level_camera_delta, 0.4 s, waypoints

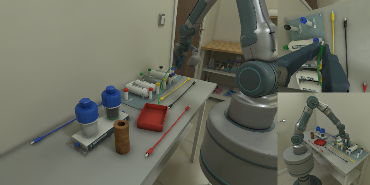R 265 373 1082, -3 95 31, 49 28 -82, 11. Base. Camera 508, 0 46 89, 100 0 0

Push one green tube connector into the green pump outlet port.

R451482507490505554489 B500500500
